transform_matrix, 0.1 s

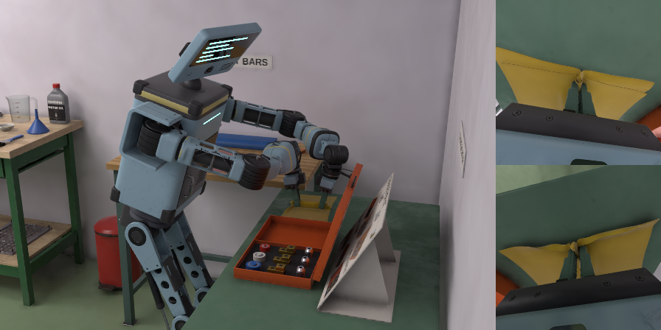R 426 128 896, 21 0 -98, -3 100 0, 8. L 519 130 896, -20 -1 -98, 2 -100 1, 4. Base. Camera 867 -1911 1739, -28 91 -32, 95 30 0
right matrix: -0.978 -0.033 0.206 0.426 -0.033 0.999 0.004 0.128 -0.206 -0.003 -0.979 0.896; gripper: 0.008
left matrix: 0.979 0.020 -0.205 0.519 0.018 -1.000 -0.010 0.130 -0.205 0.006 -0.979 0.896; gripper: 0.004
base: 0.000 0.000 0.000

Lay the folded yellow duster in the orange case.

right matrix: -0.979 -0.034 0.203 0.426 -0.034 0.999 0.002 0.126 -0.203 -0.005 -0.979 0.908
left matrix: 0.976 0.029 -0.217 0.520 0.027 -1.000 -0.012 0.130 -0.217 0.006 -0.976 0.908
